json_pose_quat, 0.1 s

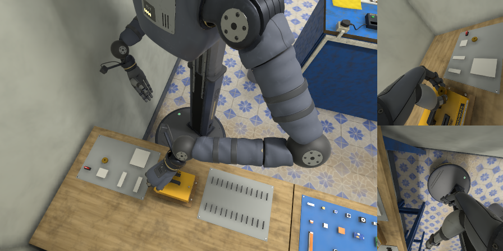R 174 -112 71, 9 92 -37, -8 -36 -93, 96, tips 15 -12 123, 21 106 124, 4 106 125, -13 107 122, -28 104 102. L 389 210 104, 0 1 -100, -96 27 0, 16, tips 16 -30 124, 23 -62 125, 6 -61 125, -9 -40 58, -21 -40 53. Base. Camera 424 392 847, -31 -30 -90, -68 73 -1
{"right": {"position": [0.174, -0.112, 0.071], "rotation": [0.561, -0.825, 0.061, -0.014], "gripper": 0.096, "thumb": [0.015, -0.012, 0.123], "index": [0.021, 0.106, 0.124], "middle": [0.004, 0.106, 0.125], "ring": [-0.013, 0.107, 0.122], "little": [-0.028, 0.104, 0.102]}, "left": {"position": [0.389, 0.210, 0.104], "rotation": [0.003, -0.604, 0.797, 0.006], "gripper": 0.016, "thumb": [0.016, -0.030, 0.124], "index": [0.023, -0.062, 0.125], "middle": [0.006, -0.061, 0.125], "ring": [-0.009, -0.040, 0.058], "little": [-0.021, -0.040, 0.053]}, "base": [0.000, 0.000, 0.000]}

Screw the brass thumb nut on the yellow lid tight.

{"right": {"position": [0.175, -0.112, 0.071]}, "left": {"position": [0.389, 0.210, 0.103], "rotation": [0.000, -0.437, 0.899, 0.001], "gripper": 0.001, "thumb": [0.015, -0.044, 0.120], "index": [0.022, -0.055, 0.123], "middle": [0.006, -0.055, 0.123], "ring": [-0.010, -0.041, 0.057], "little": [-0.021, -0.041, 0.052]}}
